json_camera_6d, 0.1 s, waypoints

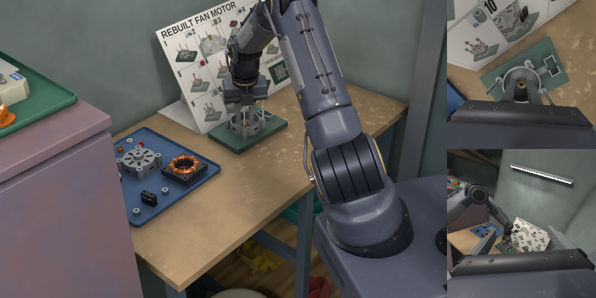R 449 -388 1149, -94 -9 33, 25 -84 48, 110. L 57 -84 1511, 3 71 70, 99 -11 7, 24. Base. Camera 857, -5 -82 -58
{"right": {"position": [0.449, -0.388, 1.149], "rotation": [-0.233, -0.537, -0.811, 0.248, -0.839, 0.484], "gripper": 0.110}, "left": {"position": [0.057, -0.084, 1.511], "rotation": [-0.128, -0.692, 0.711, 0.992, -0.107, 0.074], "gripper": 0.024}, "base": [0.000, 0.000, 0.000]}

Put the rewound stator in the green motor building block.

{"right": {"position": [0.449, -0.388, 1.149], "rotation": [-0.233, -0.536, -0.812, 0.248, -0.840, 0.483], "gripper": 0.110}, "left": {"position": [0.052, -0.133, 1.472], "rotation": [-0.127, -0.691, 0.711, 0.992, -0.106, 0.074], "gripper": 0.024}, "base": [0.001, 0.000, -0.001]}
